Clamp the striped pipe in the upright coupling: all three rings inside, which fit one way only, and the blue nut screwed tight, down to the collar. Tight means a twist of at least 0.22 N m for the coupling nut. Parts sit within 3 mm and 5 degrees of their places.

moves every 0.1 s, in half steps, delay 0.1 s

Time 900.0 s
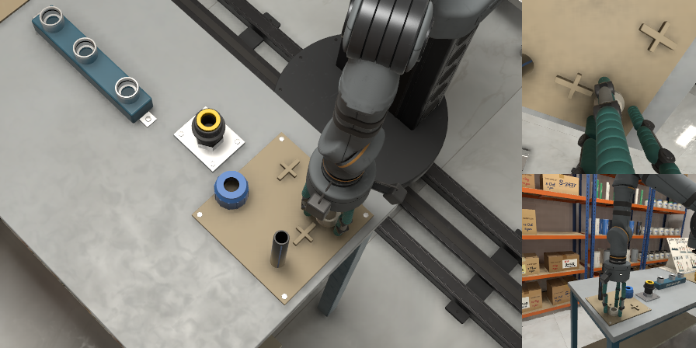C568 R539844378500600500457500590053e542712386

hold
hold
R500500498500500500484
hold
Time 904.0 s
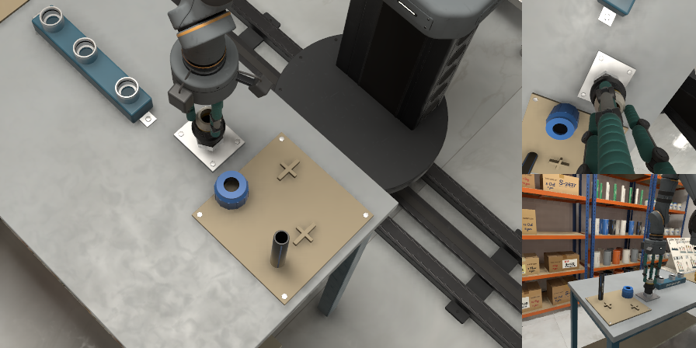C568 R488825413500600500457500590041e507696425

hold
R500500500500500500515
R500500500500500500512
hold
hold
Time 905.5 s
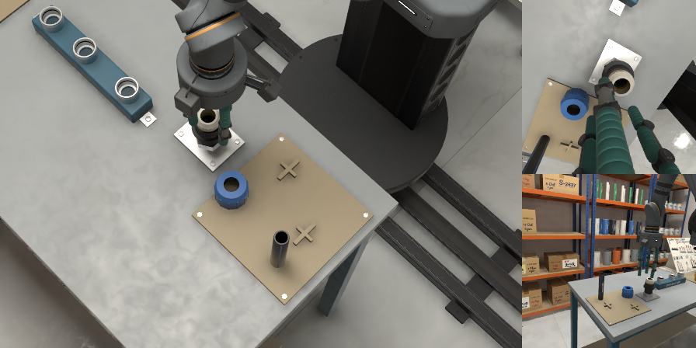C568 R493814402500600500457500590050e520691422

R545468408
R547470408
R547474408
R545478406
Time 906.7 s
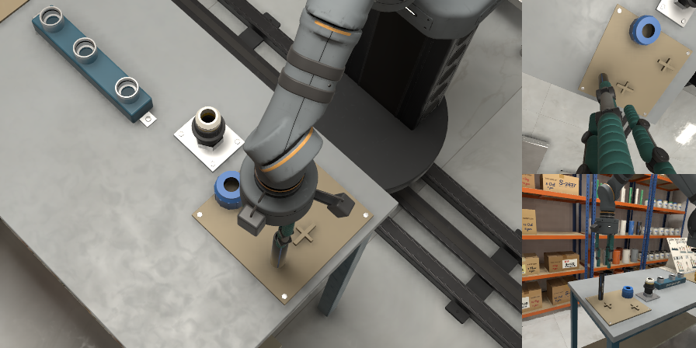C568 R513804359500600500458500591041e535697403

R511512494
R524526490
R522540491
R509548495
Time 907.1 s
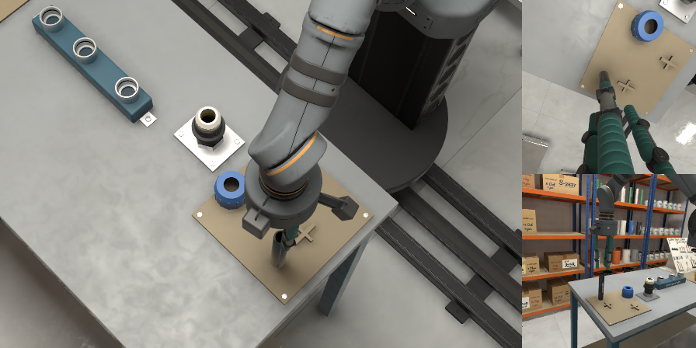C568 R516807358500600500458500591041e536698401

R502550498
R500550500
R500548500
R500546500
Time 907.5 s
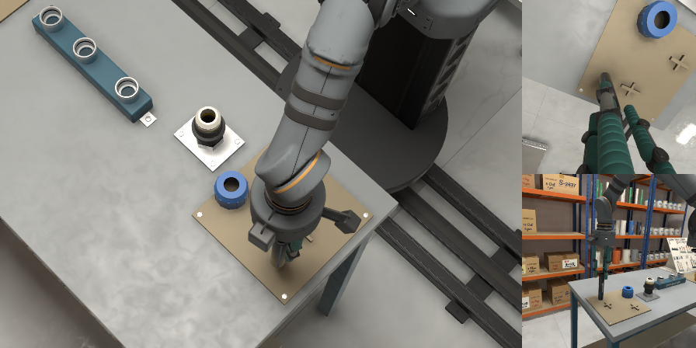C568 R517819358500600501457500591041e534704395

R498542500
R498534500
R500518500
hold
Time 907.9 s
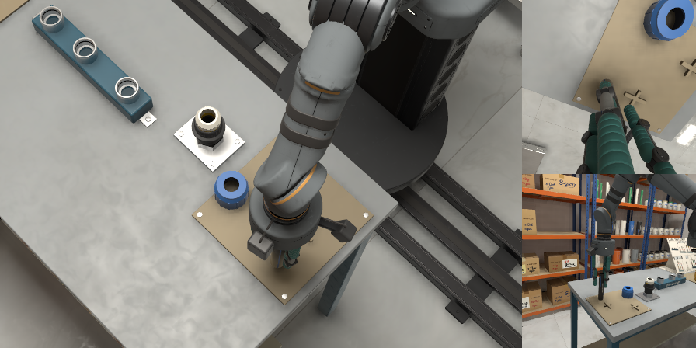C568 R517827357500600500457500590041e533708392

hold
hold
R500500500500500500477
hold
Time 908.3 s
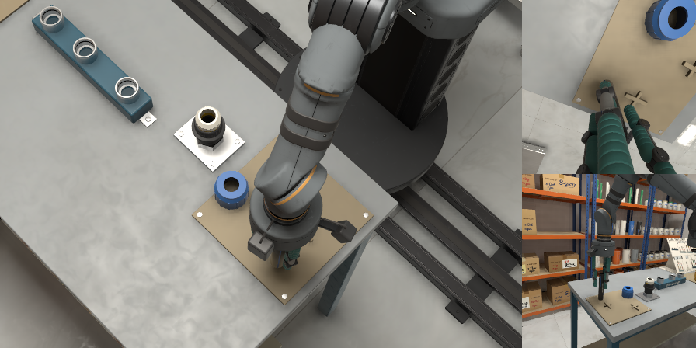C568 R517827358500600500457500591041e533708392

hold
hold
hold
hold
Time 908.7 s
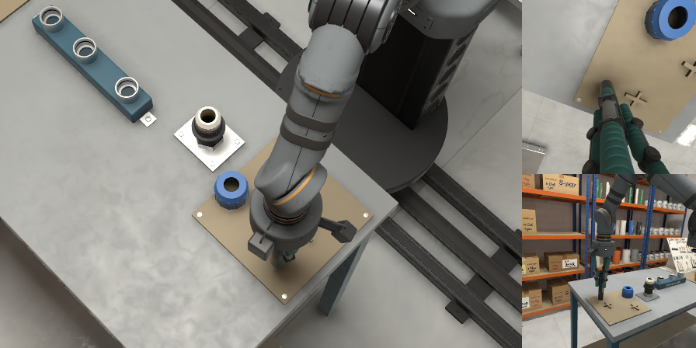C568 R517827358500600500457500590024e533708392

R500496500
R500478500500500500494
R498456502
R494434513
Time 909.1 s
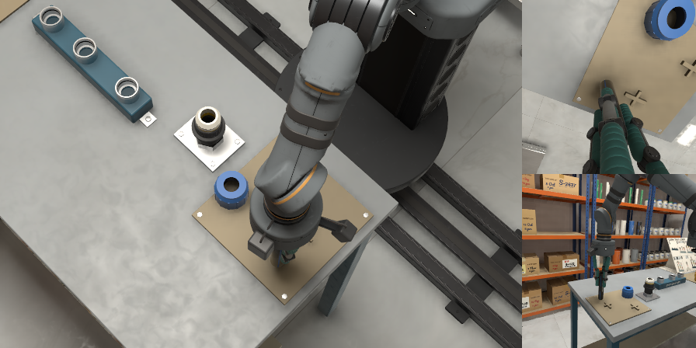C568 R517824357500600500457500590023e534705394

R486424528
R472428550
R463438571
R455452584
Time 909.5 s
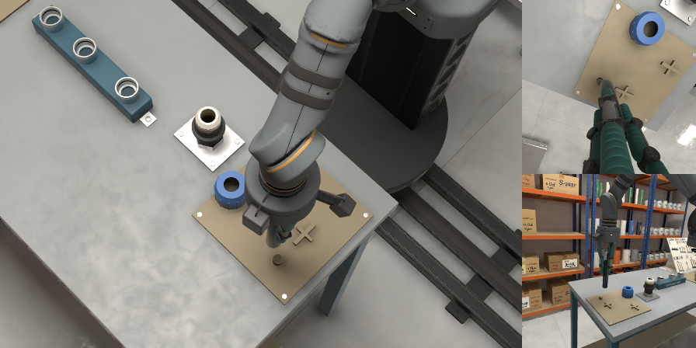C568 R513809365500600499457501590023e534695407

R452464590
R451474594
R449480593502500500500
R449486595
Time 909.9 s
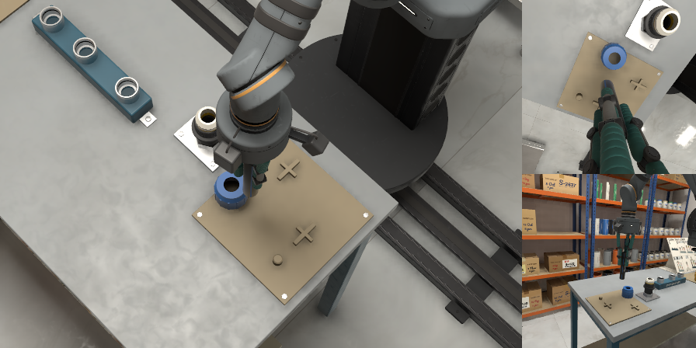C568 R503801385500600499457501590023e530688422

R449490595
R449494591
R455496584
R466498564
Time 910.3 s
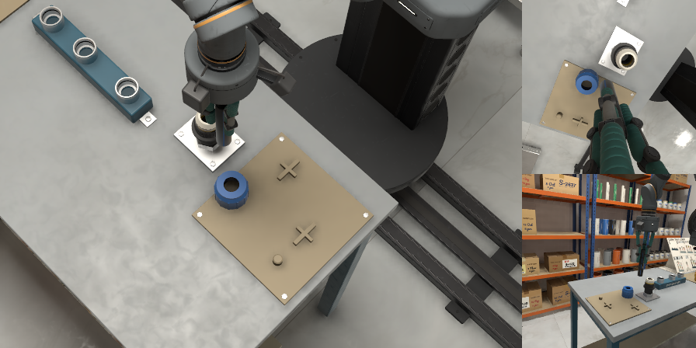C568 R493799403500600499457501590023e526686432

R477500543
R488502522
hold
hold
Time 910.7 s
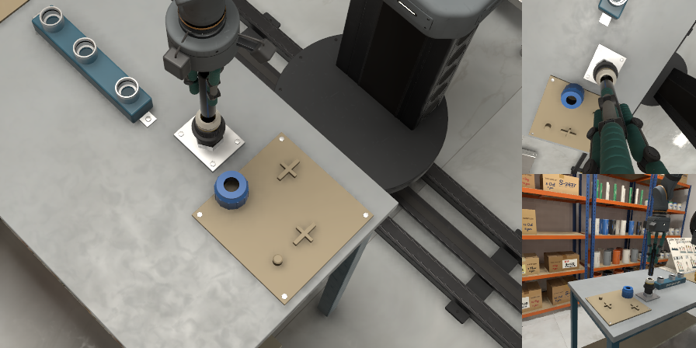C568 R488799413500600500457500590023e524685437

hold
R498512500
R498524502
R498524500
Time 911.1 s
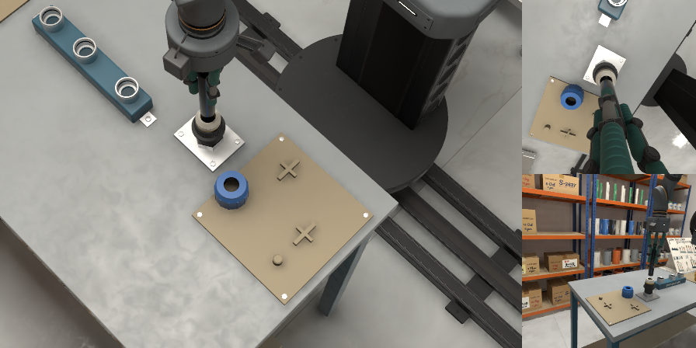C568 R488801413500600500457500590023e522686436

R500518500
R500514500
R500512500
hold
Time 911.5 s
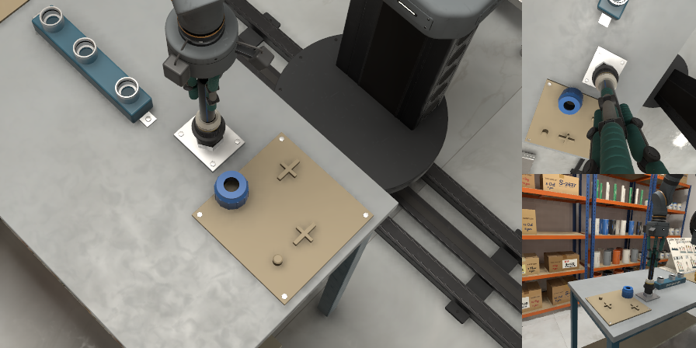C568 R487805413500600500458500591023e520687434

R500502500
hold
hold
R500514500
R500530500
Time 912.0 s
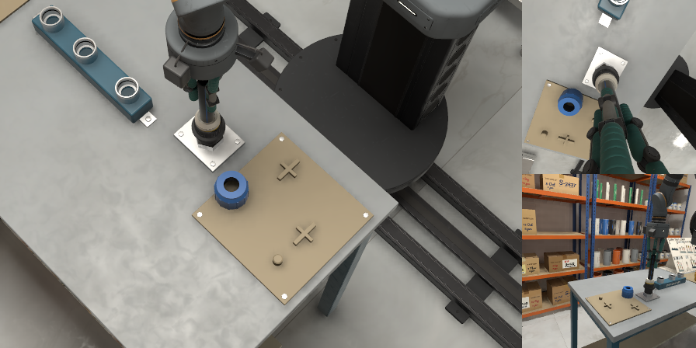C568 R487806413500600500457500590023e519687434

R500538500
R500538500
R500536500
R500534500
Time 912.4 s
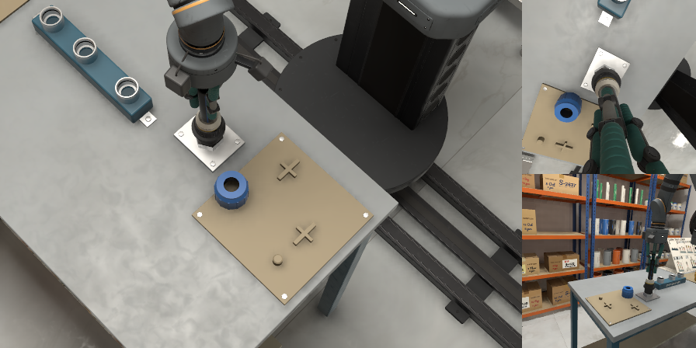C568 R487814413500600500457500591023e513691430

R500526500
R500518500
R500510500
hold
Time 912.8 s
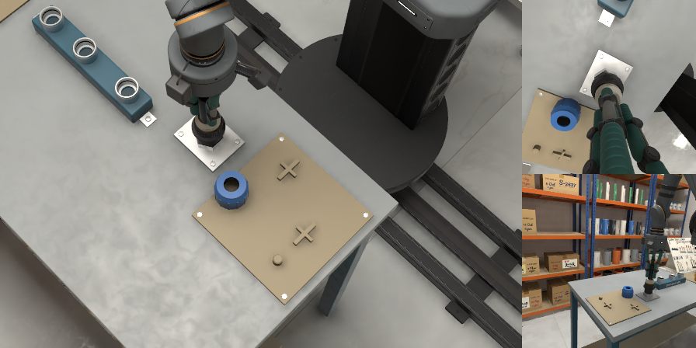C568 R488819413500600500458500591023e510693428

hold
R498504500500500500516
hold
hold
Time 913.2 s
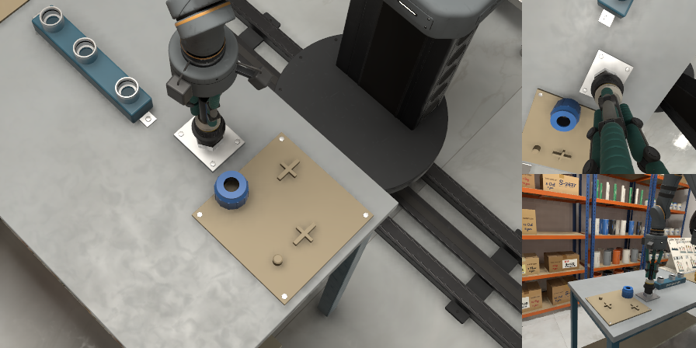C568 R488819413500600500458500591023e510693428

hold
hold
hold
hold
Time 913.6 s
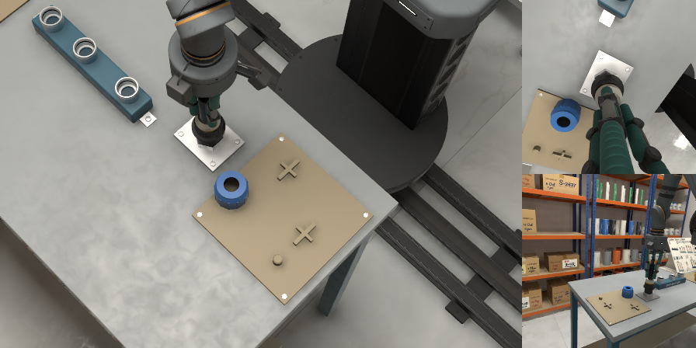C568 R487820413500600500458500591033e510693428

hold
hold
hold
R500476500
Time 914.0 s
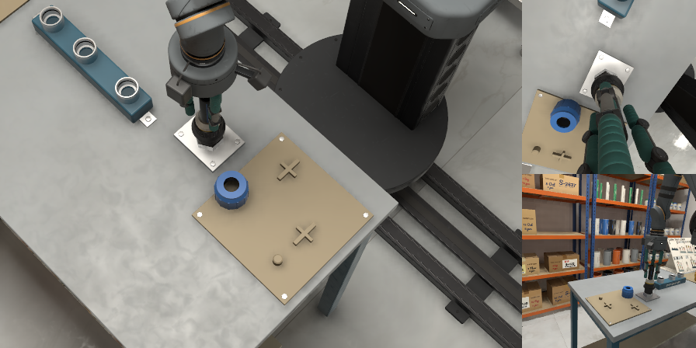C568 R487819413500600500458500591039e510693428

R502450500500498500500
R502428500500494500500
R503420496500490500500
R507428483500480498500
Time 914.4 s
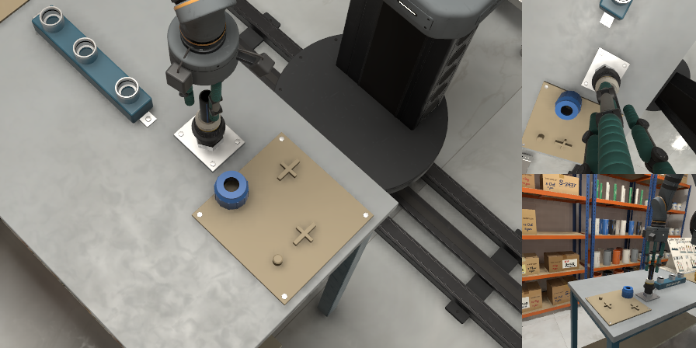C568 R488805413499600499454500589039e520687435

R513446466500470498508
R520478450502464500500
R525506441502462500517
R525528443500462498500
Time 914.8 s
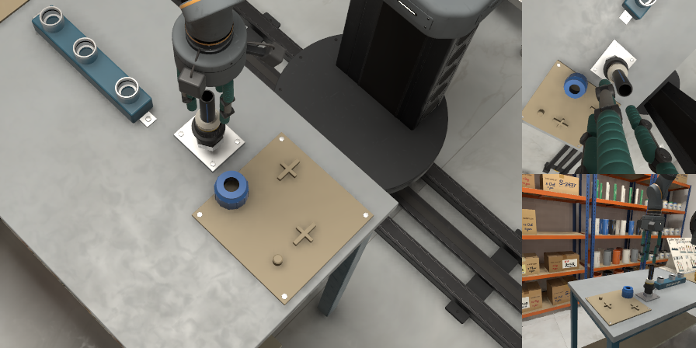C568 R492799403499600500433499574053e525686432

R522542449500464498519
R519552456498464500500
R516558462498464502500
R512562472498464500500
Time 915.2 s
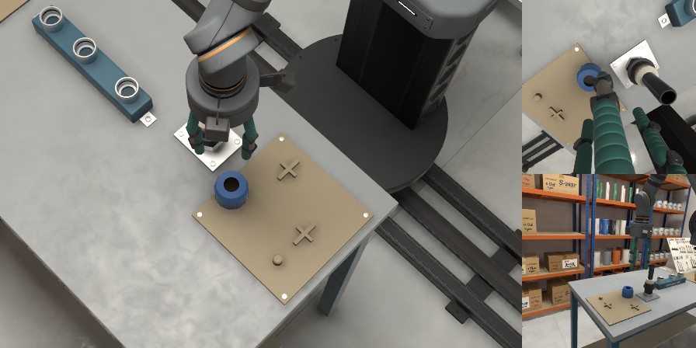C568 R496810393500600501415500553072e521691421

R512564478498464500500
R506562485498466500500
R506558489498468502500
R501546494498476502500
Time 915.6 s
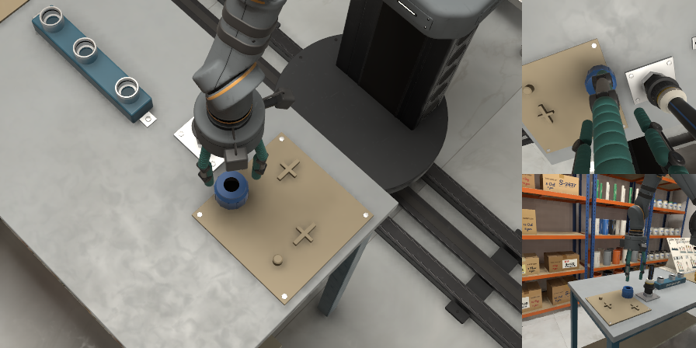C568 R497824389500600500404500530072e515698411

R500532498500484500500
R500516500500492500500
hold
hold
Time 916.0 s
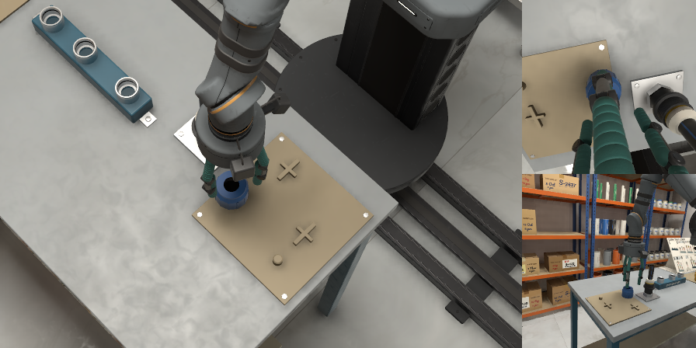C568 R498828389500600500402500522072e513701409

hold
R499516492
R500532486
R502544490
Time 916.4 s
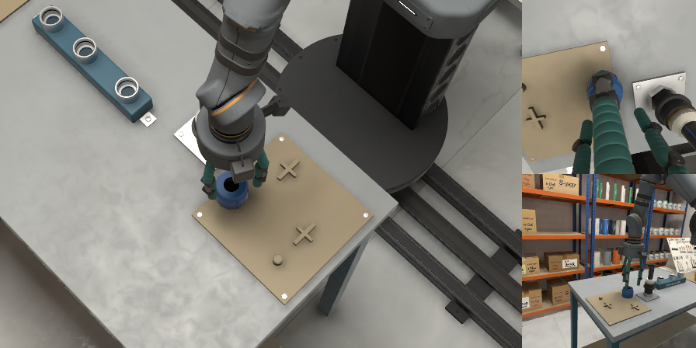C568 R498832388500600500403500522072e512704406

R501546496
R500542500
R500534500
R500520500
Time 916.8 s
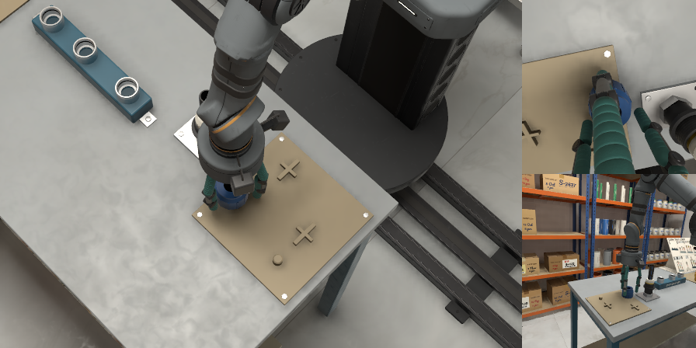C568 R498840387500600501403500522072e510709402

hold
hold
hold
hold
R500500500500500500480
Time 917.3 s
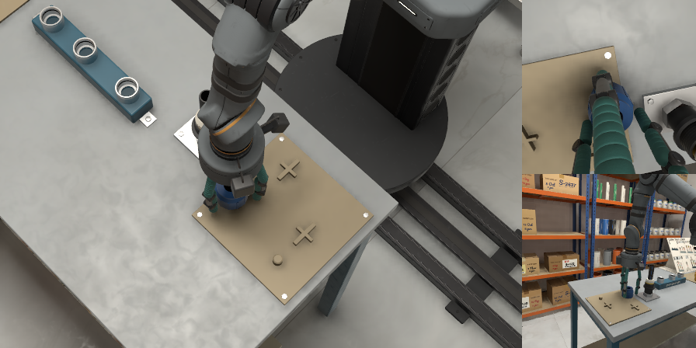C568 R498842387500600500403500522072e509711401

hold
hold
hold
hold
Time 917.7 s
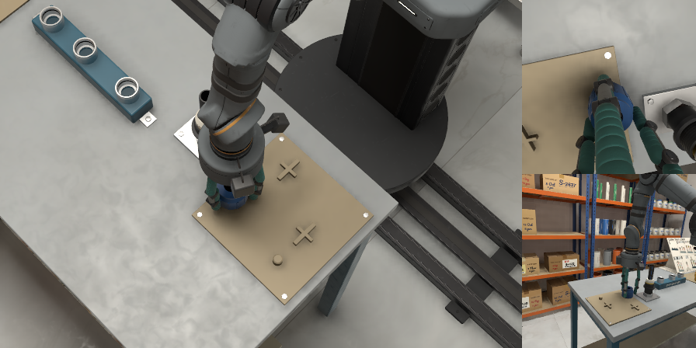C568 R498842387500600500403500522057e509711401

hold
R500488500500498500500
R500466500500494500495
R500440500500486500500
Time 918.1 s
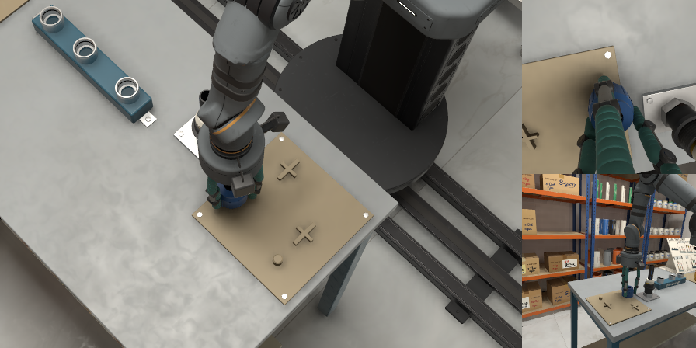C568 R498840387500600500402500521056e509711402

R499416504500476500500
R497402508500470500500
R496398512500468498500
R493398517500466498500
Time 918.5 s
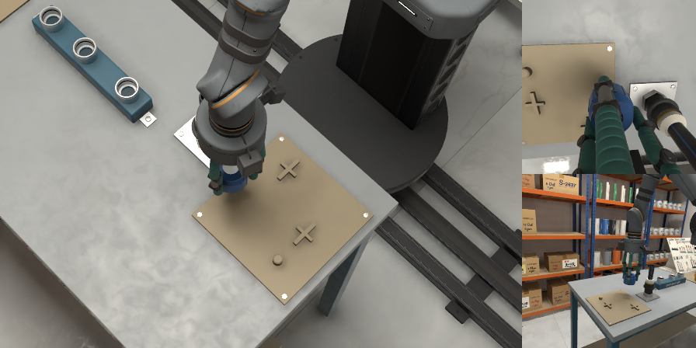C568 R497818389499600499400499500056e517695415

R490400523502466498500
R486406538502466498500e532462570
R478416553502466498500e525468575
R473442569500468500500
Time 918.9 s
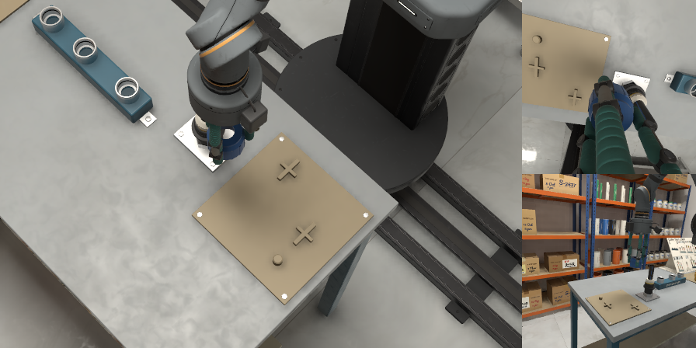C568 R494798397500600499403500474056e524686432

R465474580502468500500
R468500574502474498500
R478514553502482498500
R489516531502488500500
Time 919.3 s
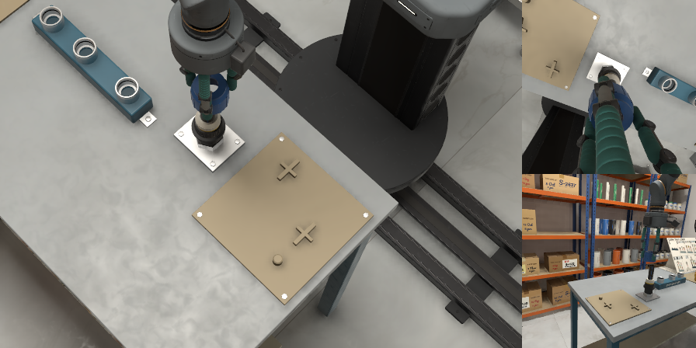C568 R488796412501600499410500456056e522684442

R496508512
hold
hold
R498508500500494500500
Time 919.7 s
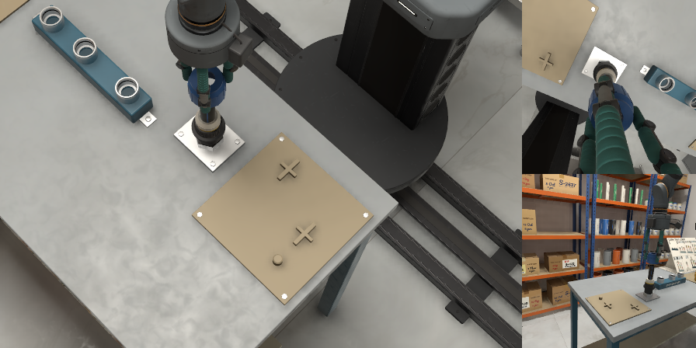C568 R488797413500600500411500454056e521684443

R498518500500484500500
R500528500500476500500
R500534500498470500500
R500536500498468500500
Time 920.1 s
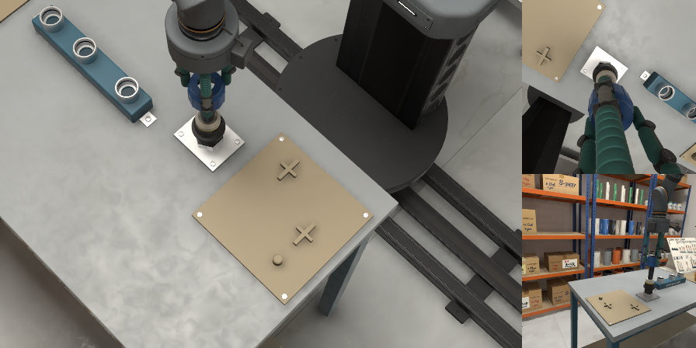C568 R488802413500600500420500439056e517686440

R500534500500470500500
R500530500500478502500
R500526500500486502500
R500526502500492500500
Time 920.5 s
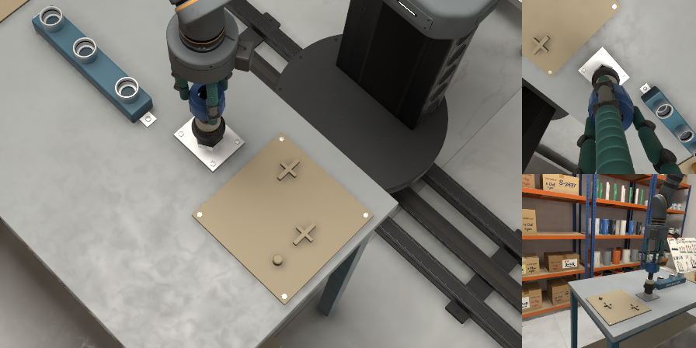C568 R488809413500600500432500427056e513688437

R500526500500494500500
R500526500500488500500
R500526500500478500500
R500530500498472500500
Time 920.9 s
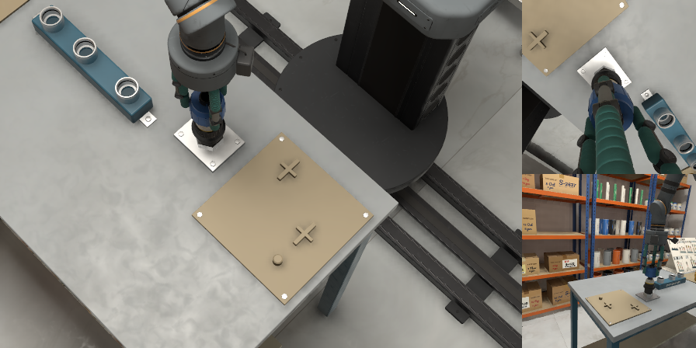C568 R488815413500600500440500420056e509690433

R500532500498468500500
R500530500500470500500
R500524500500476500500
R500520500500486502500
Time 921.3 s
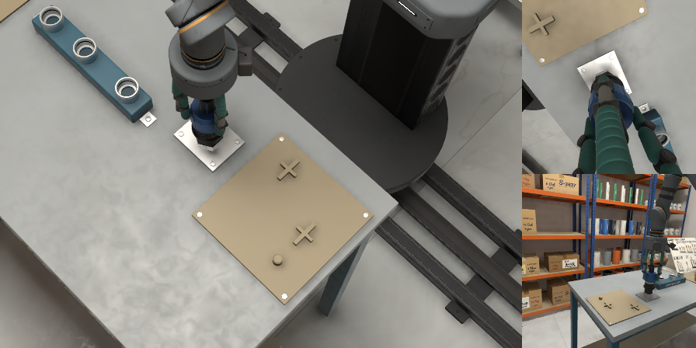C568 R488822413501600500459500409056e504694430

R500518500500494502500
R500518500500498500500
R498518500
hold
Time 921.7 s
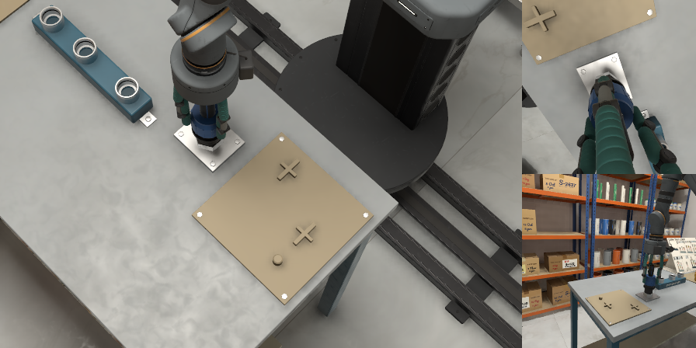C568 R488826413500600500462500408056e502697427

R500504500
hold
hold
R500504500500544500500
R498504500500590500500
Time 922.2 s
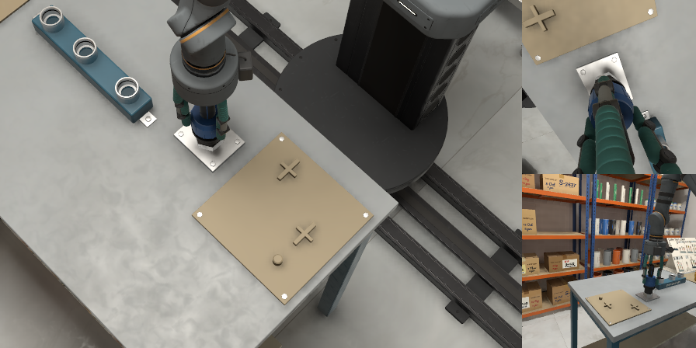C568 R488826413500600500458500409056e502697427

R498504500500608500500
R498504500500610500500
R500504500500610500500
R500504500500608500500
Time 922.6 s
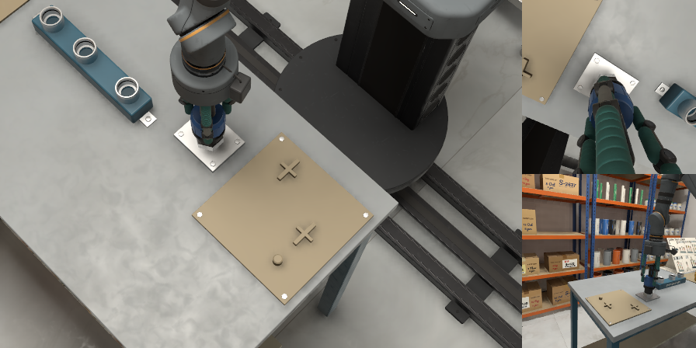C568 R488826413500600500406500466056e503697426

R500502500500608500500
R500502500500610500500
R500502500500610500500
R500502500500610500500
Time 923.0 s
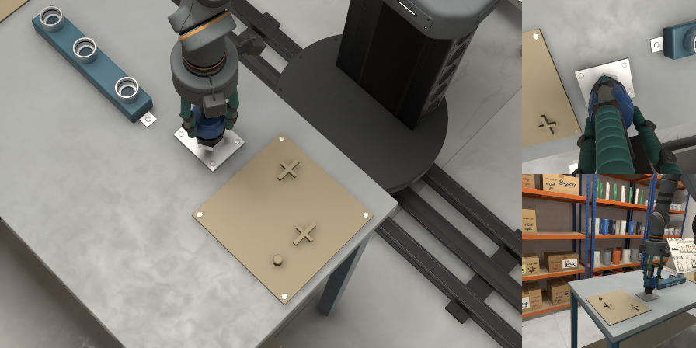C568 R488826413500600500411500545056e504697425

R498502500500610500500
R498502500500610500500
R500502500500608500500
R500502500500608500500
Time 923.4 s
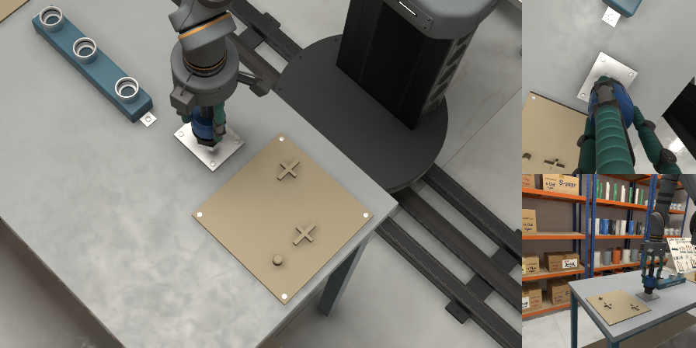C568 R488826413500600500473500596056e506697424

R498502500500608500500
R498502500500608500500
R498502500500608500500
R498502500500608500500
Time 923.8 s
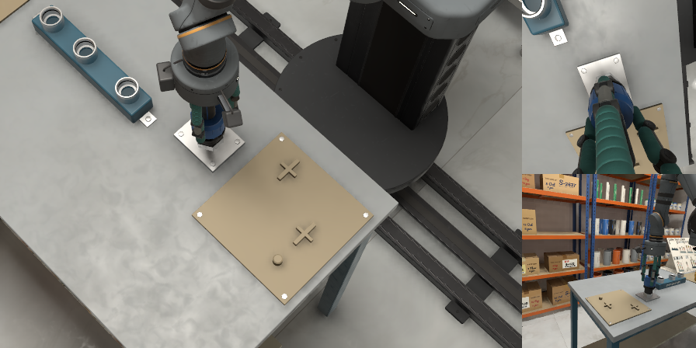C568 R488826413500600500551500586056e508698424

R498502500500608500500
R498502500500608500500
R498502500498608500500
R498502500498608500500
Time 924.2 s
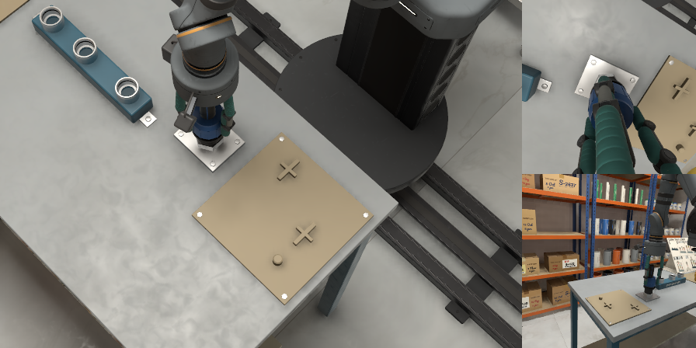C568 R488826413500600500595500532056e510699423

R498502500500608500500
R498502500500600500500
R498502500500562500500
R498502500500522500500
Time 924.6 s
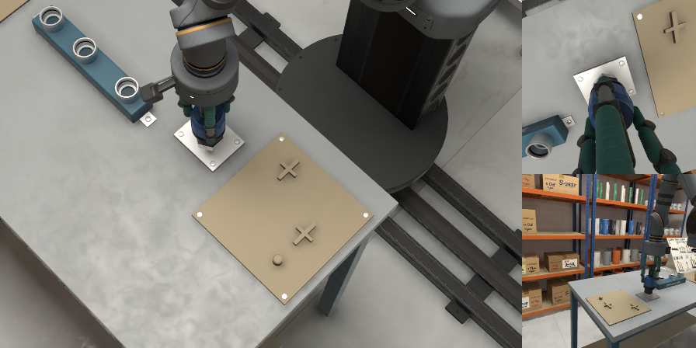C568 R488827413500600500586500450056e512700423

hold
hold
R498502500500494500514
R498502500500482500511
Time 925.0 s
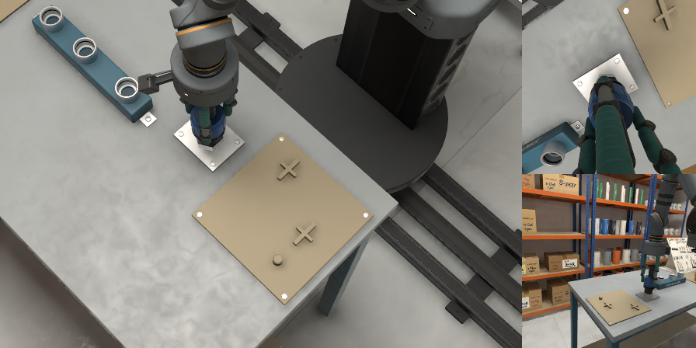C568 R488827413500600500584500446056e512700423

R498502500500446500500
R502500498500412500500
R502500500500398500500
R500500500500398500500
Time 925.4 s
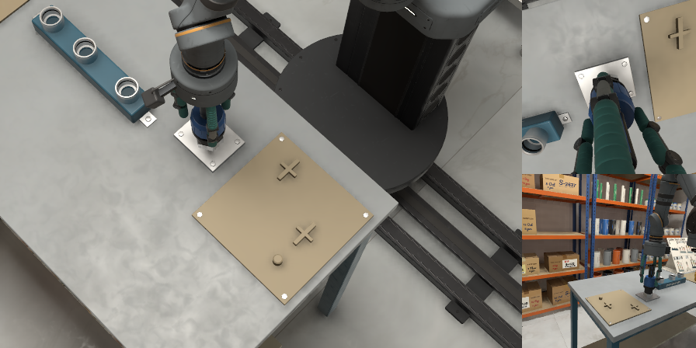C568 R488827413500600500600500490067e510699423

R500500500500398500500
R500500500500396500500
R502500500500396498500
R500500500500398498500
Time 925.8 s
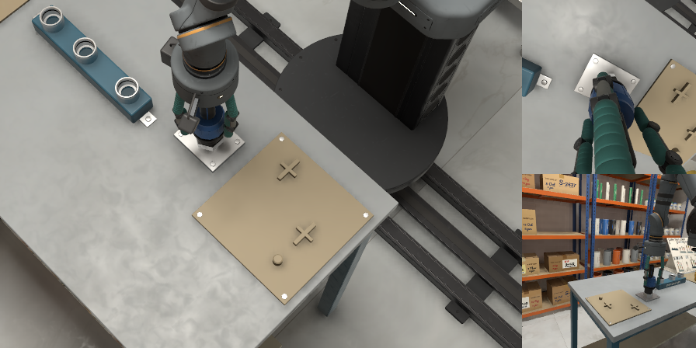C568 R488827413499600500577500563067e508698423

R500500500498398500500
R500500500498396500500
R500500500500396500500
R500500500500396500500
